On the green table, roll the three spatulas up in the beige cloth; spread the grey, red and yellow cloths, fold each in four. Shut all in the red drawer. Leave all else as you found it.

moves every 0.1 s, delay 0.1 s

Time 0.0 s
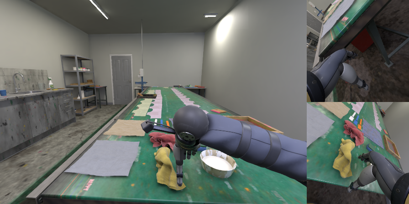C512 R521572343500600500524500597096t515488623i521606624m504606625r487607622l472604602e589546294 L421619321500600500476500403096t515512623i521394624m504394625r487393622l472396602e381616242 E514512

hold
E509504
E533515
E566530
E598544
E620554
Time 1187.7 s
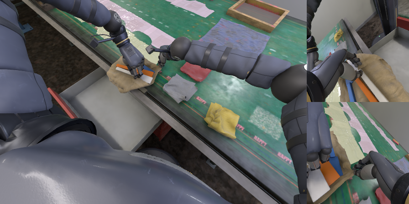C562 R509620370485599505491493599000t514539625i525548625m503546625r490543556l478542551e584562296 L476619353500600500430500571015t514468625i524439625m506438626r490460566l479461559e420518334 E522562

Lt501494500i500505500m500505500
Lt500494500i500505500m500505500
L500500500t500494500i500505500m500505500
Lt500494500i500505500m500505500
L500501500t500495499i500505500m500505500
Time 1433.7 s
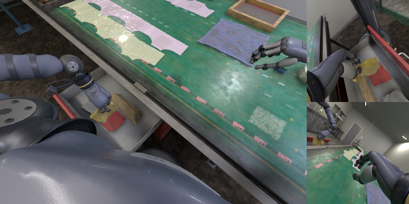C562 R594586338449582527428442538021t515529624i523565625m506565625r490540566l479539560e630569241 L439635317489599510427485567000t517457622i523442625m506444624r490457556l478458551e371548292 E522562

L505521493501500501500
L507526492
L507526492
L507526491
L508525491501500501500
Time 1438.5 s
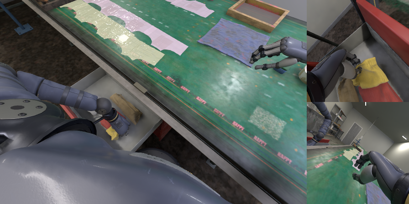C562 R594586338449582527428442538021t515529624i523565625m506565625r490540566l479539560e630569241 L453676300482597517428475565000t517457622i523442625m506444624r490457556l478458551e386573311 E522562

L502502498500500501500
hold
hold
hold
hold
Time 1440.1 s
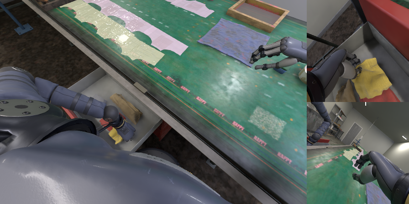C562 R594586338449582527428442538021t515529624i523565625m506565625r490540566l479539560e630569241 L459682295480596519430473566000t517457622i523442625m506444624r490457556l478458551e391581313 E522562

L506505495
L506505495499500499500
L505505495498500498500
L505505495498500498500
L504505496498500498500
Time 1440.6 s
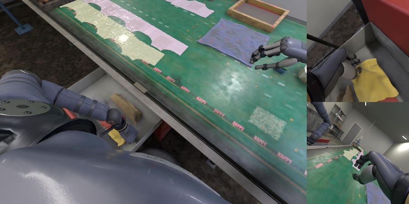C562 R594586338449582527428442538021t515529624i523565625m506565625r490540566l479539560e630569241 L462685292482597517429475566000t517457622i523442625m506444624r490457556l478458551e393585314 E522562

L503503497
L502501498
hold
hold
hold
L500501500499500499500t500490496i499507498m500505498r500500501l500500501
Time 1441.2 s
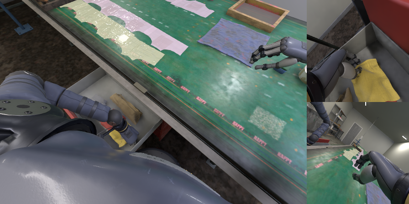C562 R594586338449582527428442538021t515529624i523565625m506565625r490540566l479539560e630569241 L464686291483597516429477566000t517457622i523442625m506444624r490457556l478458551e394586314 E522562

Lt499499499i500501499m500499499r500502503l501502503
L501501499498499499500t499511502i500495500m500493501r500503507l501502506
L502501498498499498500t498514502i500493500m500491501r500502508l501502506
L502501498498500497500t499514502i500493501m500492502
L501501498498500498500t499507501m500497501l500501503
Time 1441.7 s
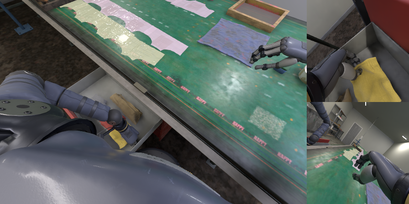C562 R594586338449582527428442538021t515529624i523565625m506565625r490540566l479539560e630569241 L464687290486598513428481566013t515465624i523438625m506438624r490460563l479460557e394586314 E522562

L501500499498500498500t500502500r500500502
L501500499
hold
hold
hold
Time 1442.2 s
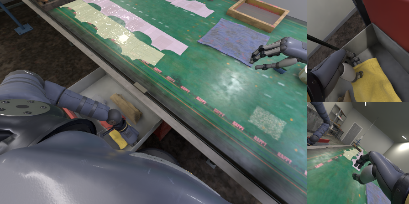C562 R594586338449582527428442538021t515529624i523565625m506565625r490540566l479539560e630569241 L465687290488599511427484567022t515472624i523434625m506435625r490460566l478461560e394586314 E522562

hold
hold
L500501499
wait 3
L500499500498500498500
L501499499497500496500
L501500499496500495500
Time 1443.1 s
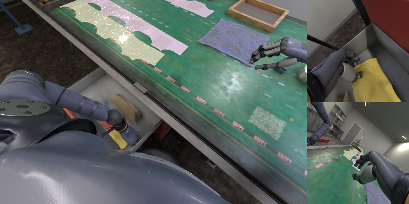C562 R594586338449582527428442538021t515529624i523565625m506565625r490540566l479539560e630569241 L465687289490599509427487567022t515472624i523434625m506435625r490460566l478461560e394585314 E522562

L502500499494500494500
L502500499494500494500
L502500498494500494500e502497504
L502500498494500493500
L503500498494500493500
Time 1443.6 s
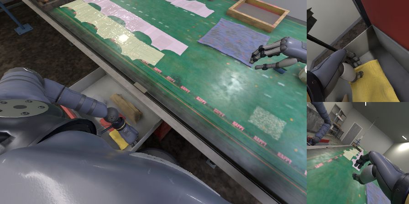C562 R594586338449582527428443538021t515529624i523565625m506565625r490540566l479539560e630569241 L466687288502600498426502568022t515472624i523434625m506436625r490460566l478461560e395584316 E522562

L503500498493500493500m500498500
L503499497493500492500m501497500
L503499497495500493500m501496500
L502498497496501496500m501495501
L502494497498501498500m500494501
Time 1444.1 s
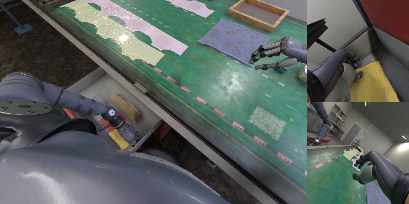C562 R594586337449582527428443538021t515529624i523565625m506565625r490540566l479539560e631569240 L468687287514598488427518566021t515471624i523434625m506438624r490460566l478461560e393586312 E522562

L503489498m500494501
L503485499m500493501
L503483499
L502484498
L501485498500500501500m500493501
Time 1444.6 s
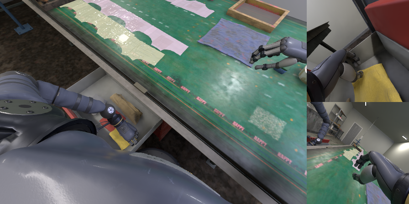C562 R594586337449582527428443538021t515529624i523565625m506565625r490540566l479539560e631569240 L468682288516598486428521566021t515471624i523434625m506436625r490460566l478461560e391583311 E522562

L500486500
L498487502502501502500m500495501e497488504
L496488504502501503500m500498501
L495488506502500503500m500503500
L494489506503500503500m500505499
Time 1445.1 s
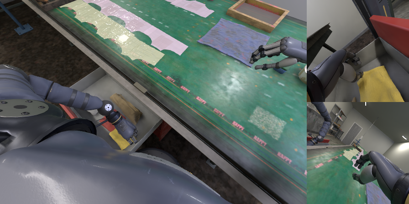C562 R594586338449582527428442538021t515529624i523565625m506565625r490540566l479539560e630569241 L467674289513598488428518567025t515472624i523434625m507429626r490460566l478461560e388576312 E522562

L493489506503500503500
L492489507503500503500
L493490507503500503500
L494492507502500503500
L495494505502500503500
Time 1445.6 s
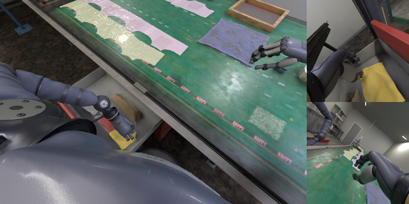C562 R594586338449582527428442538021t515529624i523565625m506565625r490540566l479539560e630569241 L463668293508599494427510568023t515472624i523434625m506434625r490460566l478461560e385571311 E522562

L497496503
hold
hold
hold
L495494504500500501500t500505500i500495500m500496500
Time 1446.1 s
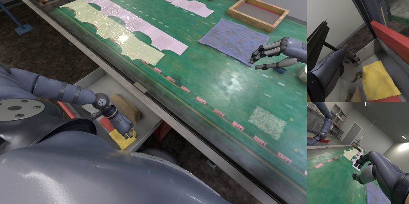C562 R594586338449582527428442538021t515529624i523565625m506565625r490540566l479539560e630569241 L462667294505600495427507568023t515472624i523434625m506434625r490460566l478461560e384569311 E522562

L490487509501499502500
L485480513502499502500m500496500
L482476515502499502500
L480476517502498502500
L479476517501498502500
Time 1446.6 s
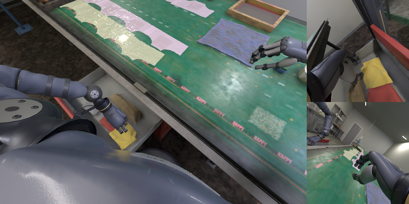C562 R594586338449582527428442538021t515529624i523565625m506565625r490540566l479539560e630569241 L454657301502600498425503566032t515476624i523429625m507430625r490460566l478461560e379562306 E522562

L478477517501497501500
L479478517501497501500
L478480516500497501500
L478481517500496500500
L476482515500494500500
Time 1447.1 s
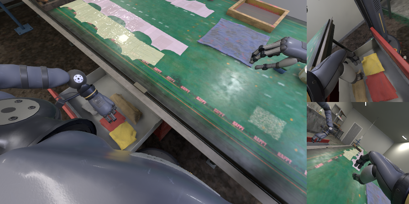C562 R594586338449582527428442538021t515529624i523565625m506565625r490540566l479539560e630569241 L442645310500600500422501562032t515476624i523429625m507429625r490460566l478461560e373551295 E522562

L474482513499493499500
L471483511499490498500
L469484509498488498500e493489472
L467485506498487497500e494490470
L467486504498486496500
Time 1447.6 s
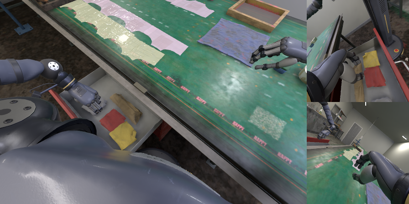C562 R594586338449582527428442538021t515529624i523565625m506565625r490540566l479539560e630569241 L427635317504600498412505547032t515476624i523429625m507429625r490460566l478461560e369543282 E522562

L471490503498487496500
L478493502499490497500
L488496501499495498500
hold
hold
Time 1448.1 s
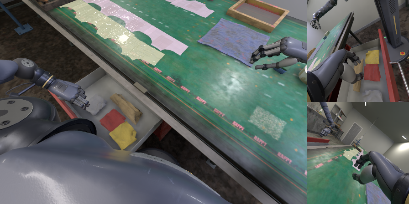C562 R594586338449582527428442538021t515529624i523565625m506565625r490540566l479539560e630569241 L415631318511599497405511530032t515476624i523429625m507429625r490460566l478461560e367539272 E522562

L500501500500500501500
L500500500
hold
L500499499
L495497495501499500500
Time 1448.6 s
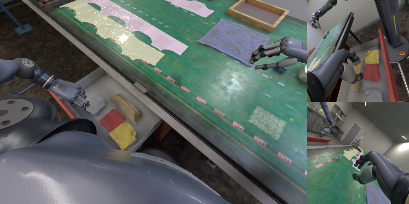C562 R594586338449582527428442538021t515529624i523565625m506565625r490540566l479539560e630569241 L415631318510599497405511530032t515476624i523429625m507429625r490460566l478461560e367539272 E522562

L490494491502497499500
L485490485504496499500
L481487481504496499500
L480486480504496499500
L480486481505496499500
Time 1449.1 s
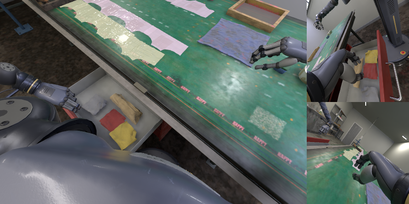C562 R594586338449582527428442538021t515529624i523565625m506565625r490540566l479539560e630569241 L408626311511599503404510525032t515476624i523429625m507429625r490460566l478461560e368534260 E522562

L480486481505495499500
L480487482504495500500
L484489484503497500500
L488492489502498500500
L494496495501498500500
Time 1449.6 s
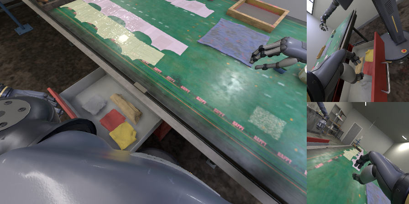C562 R594586338449582527428442538021t515529624i523565625m506565625r490540566l479539560e630569241 L398619302512599512402510518032t515476624i523429625m507429625r490460566l478461560e372529242 E522562

L498499499
hold
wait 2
L498502500499499501500
L494505501498497504500
L490508502497494506500
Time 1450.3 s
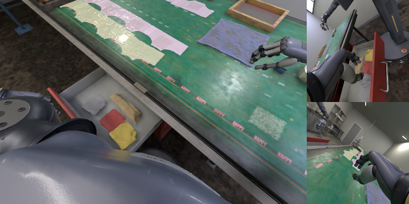C562 R594586338449582527428442538021t515529624i523565625m506565625r490540566l479539560e630569241 L396618301511599512402509516032t515476624i523429625m507429625r490460566l478461560e372529239 E522562

L486510502497491509500
L481513502496489511500
L477515503496487513500
L472516504496484515500
L469516504497483517500
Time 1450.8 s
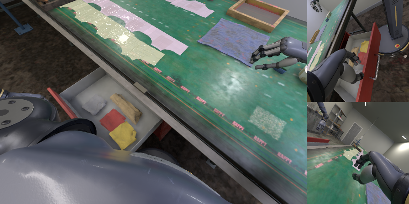C562 R594586338449582527428442538021t515529624i523565625m506565625r490540566l479539560e630569241 L385626303488599505401488495032t515476624i523429625m507429625r490460566l478461560e372524244 E522562

L466515505498482518500
L463514505500481518500
L461512506503480518500
L461509508506481518500
L462507510509482517500
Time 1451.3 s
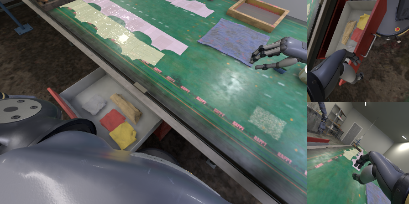C562 R594586338449582527428442538021t515529624i523565625m506565625r490540566l479539560e630569241 L363633305456590494418458461032t515476624i523429625m507429625r490460566l478461560e373518254 E522562

L465504511511483515500
L468502513514485512500
L474500515516488508500
L480498515517490504500e503496521
L488498514518493500500e504495527
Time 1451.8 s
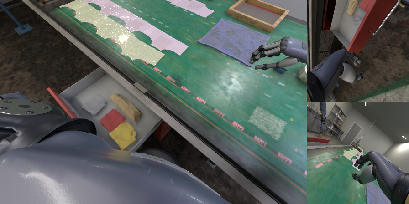C562 R594586337449582527428443538021t515529624i523565625m506565625r490540566l479539560e630569240 L346635312440580498442455432032t515476624i523429625m507429625r490460566l478461560e374514265 E522562

L497497514518495496500e503499526
L502497512516498493500e503501525
L508499508513506491500e503504526
L514502502508516492500e503507528
L518505494504522493500e503509528
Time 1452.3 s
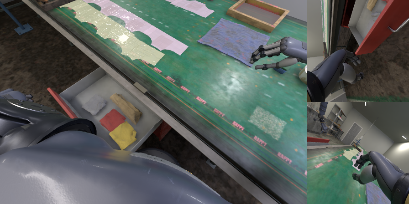C562 R594586338449582527428443538021t515529624i523565625m506565625r490540566l479539560e630569241 L345634319447583520443483420032t515476624i523429625m507429625r490460566l478461560e376513279 E522562

L522506487501523492500e502512525
L525506480498522489500e501514522
L526504474496520487500e501513519
L525502471494517486500e501513516
L523500469493515485500e501514515
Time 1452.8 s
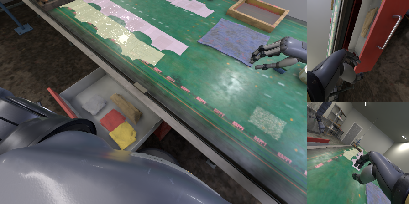C562 R594586338449582527428443538021t515529624i523565625m506565625r490540566l479539560e630569241 L359637311476590536414497450032t515476624i523429625m507429625r490460566l478461560e378520292 E522562

L520497468493512485500e500513511
L518496470493510486500e499513508
L514495473493508488500e500510507
L511494477494506490500e500508505
L508494482495504492500e500506504
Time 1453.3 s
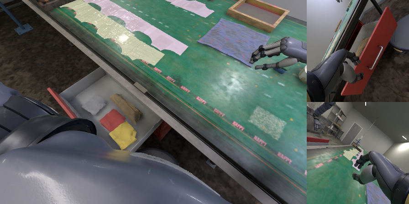C562 R594586338449582527428443538021t515529624i523565625m506565625r490540566l479539560e630569241 L371635294508596525406516469032t515476624i523429625m507429625r490460566l478461560e378526298 E522562

L506496487496503494500
L503498493
L501499498499500499500
hold
hold
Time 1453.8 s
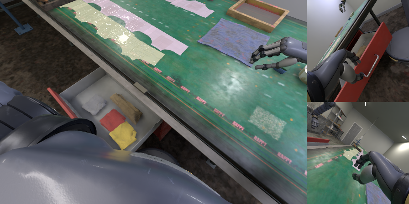C562 R594586338449582527428442538021t515529624i523565625m506565625r490540566l479539560e630569241 L374633288518597519407523472032t515476624i523429625m507429625r490460566l478461560e378528299 E522562

hold
L501503498500497497500
L503507497500493494500
L505512496500490491500
L506515496500488489500
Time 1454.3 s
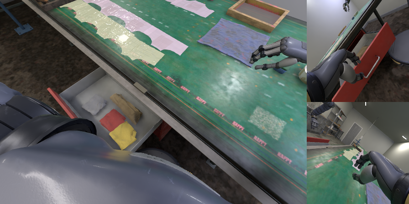C562 R594586338449582527428442538021t515529624i523565625m506565625r490540566l479539560e630569241 L375635287522595520410528466032t515476624i523429625m507429625r490460566l478461560e376531298 E522562

L507517496501488488500
L509518496502489489500
L509519497502489491500
L509520498502490492500
L509520499503491492500
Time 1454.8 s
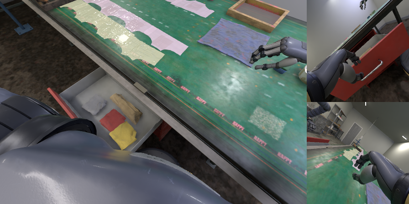C562 R594586338449582527428442538021t515529624i523565625m506565625r490540566l479539560e630569241 L380645285536589529428546449032t515476624i523429625m507429625r490460566l478461560e372548294 E522562

L509520499504491493500
L510522500504492495500
L511523502504493496500
L512524504504494496500
L513525505504495496500
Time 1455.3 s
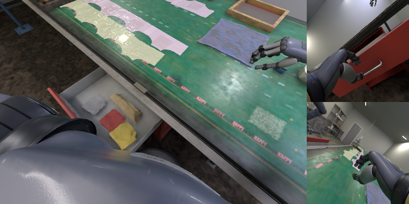C562 R594586338449582527428442538021t515529624i523565625m506565625r490540566l479539560e630569241 L386657286541582541442558442032t515476624i523429625m507429625r490460566l478461560e372565289 E522562

L513525508503497498500
L512524510
L511522512
L511521512
L510517511
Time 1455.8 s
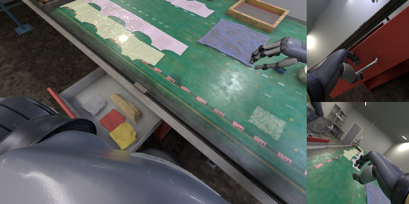C562 R594586338449582527428442538021t515529624i523565625m506565625r490540566l479539560e630569241 L393670292542579545446562443032t515476624i523429625m507429625r490460566l478461560e374577285 E522562

L507512508
L504506504
L501502501500499500500
hold
hold
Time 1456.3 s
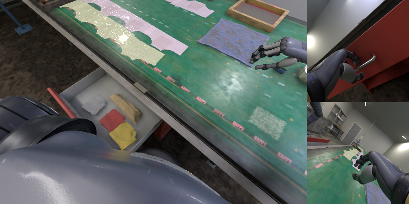C562 R594586338449582527428442538021t515529624i523565625m506565625r490540566l479539560e630569241 L395675294541579545446561442032t515476624i523429625m507429625r490460566l478461560e375581285 E522562

Lt500496500i500504500m500504500
Li500505500m500505500
Lt500496500i500505500m500505500
Lt500497500i500505500m500505500
Lt500497500i500505500m500505500
Lt500497500i500505500m500505500
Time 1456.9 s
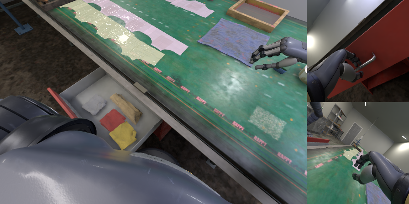C562 R594586338449582527428442538021t515529624i523565625m506565625r490540566l479539560e630569241 L395675294541579545446561442021t515472624i523436626m507436625r490460566l478461560e375581285 E522562

Lt500497500i500505500m500505500
Lt500497500i500505500m500505500
Lt500496500i500506500m500505500
Li500501500m499500500
Lt500496500m500499499
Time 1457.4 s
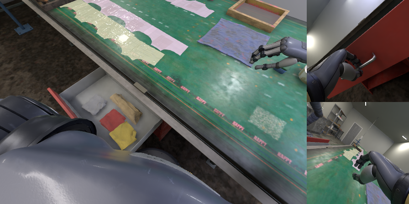C562 R594586338449582527428442538021t515529624i523565625m506565625r490540566l479539560e630569241 L395675295541579546446561442010t515467624i524443626m507442626r490460566l478461560e375581285 E522562

Lt500496500
Lt499500500i500503499m500501500
Lt501489496i499509497m499508497r500500498l501499499
Lt503477490i497515494m499513494r500500497l501500497
Lt504469485i496518492m499516492l501500497
Lr500500497l501500497
Lr500500497
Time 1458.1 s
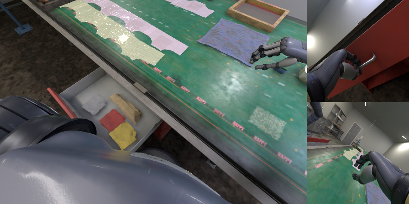C562 R594586337449582527428443538021t515529624i523565625m506565625r490540566l479539560e630569240 L396675294541579545446561442004t515463623i523444625m506444625r490460564l479461557e375581285 E522562

Li498517493l501499498
Lr500500497l500500498
hold
Lr500499497l500500498
hold
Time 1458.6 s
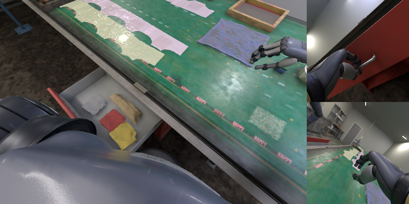C562 R594586337449582527428443538021t515529624i523565625m506565625r490540566l479539560e631569240 L396675295541579546447561442003t516462623i525445625m506444625r490460559l479461553e375581285 E522562

hold
Lr500499498l500499499
hold
hold
Lr500499499l500499499
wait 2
L502498501
L504498503
L507498507
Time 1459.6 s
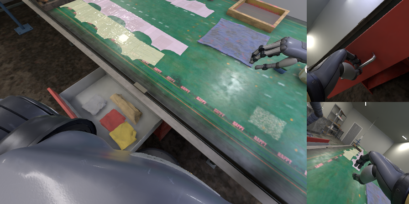C562 R594586337449582527428443538021t515529624i523565625m506565625r490540566l479539560e631569241 L396675295541579545446561442002t515463623i525446625m506446624r490458556l478458551e375581285 E522562

L509497510501501499500
L510496511t504469485i496510495m500507496r499499500
L510496511
L510496511501500499500
L510495511
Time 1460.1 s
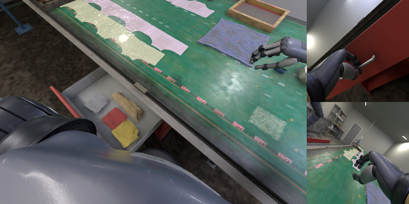C562 R594586337449582527428443538021t515529624i523565625m506565625r490540566l479539560e631569241 L400676299542579545446561442000t515462623i522449624m506449623r490457556l478458551e376580286 E522562

L510495511
L510495512
L510495512502500499500
L510495511
L510495511
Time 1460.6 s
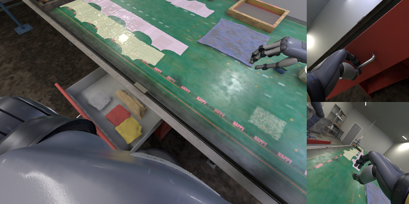C562 R594586337449582527428443538021t515529624i523565625m506565625r490540566l479539560e631569241 L405676304543578546447562443000t515462623i522449624m507449623r490457556l478458551e376579288 E522562

L510495511
L510495512
L510494512501500499500
L510495512
L510495512
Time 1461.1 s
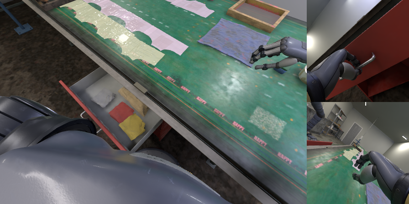C562 R594586337449582527428443538021t515529624i523565625m506565625r490540566l479539560e631569240 L410676310543578546447563443000t515462623i521449624m507449623r490457556l478458551e376578290 E522562

L510494511502500499500
L509494511
L510494512
L510494512
L510494512
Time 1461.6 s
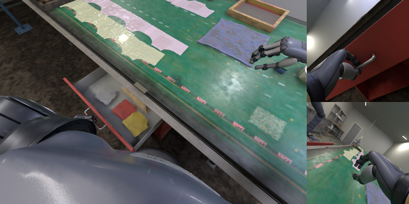C562 R594586337450582527428443538021t515529624i523565625m506565625r490540566l479539560e631569240 L415676314544577546448564444000t515462623i521449624m507449623r490457556l478458551e377578291 E522562

L510494512
L510494512502500499500
L510494512
L509494510e502498507
L506494508e501498505
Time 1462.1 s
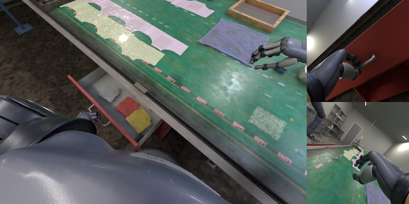C562 R594586337449582527428443538021t515529624i523565625m506565625r490540566l479539560e631569240 L419676319544576547448565444000t515462623i521449624m507449623r490457556l478458551e377578292 E522562

L504494506e500497503
Le499497501
hold
hold
L503494504
